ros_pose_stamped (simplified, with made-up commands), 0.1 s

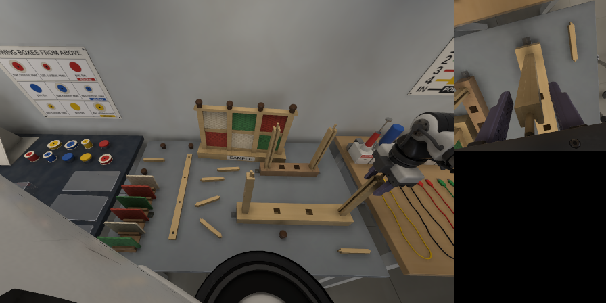R 707 -234 971, 0 1 -100, -91 -41 -1, 46. Base. Head 26 48. Camera 241 34 1453, 60 29 -74, 44 -90 0
pose: {position: {x: 0.7067, y: -0.2345, z: 0.9713}, orientation: {x: -0.840, y: 0.543, z: 0.000, w: 0.004}}
gripper: {position: 0.0463}
base: {forward: 0.0000, left: 0.0000, turn_left: 0.000}
head: {pan: 0.453, tilt: 0.837}

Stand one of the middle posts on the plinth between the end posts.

pose: {position: {x: 0.7067, y: -0.2345, z: 0.9873}, orientation: {x: -0.840, y: 0.543, z: 0.000, w: 0.004}}
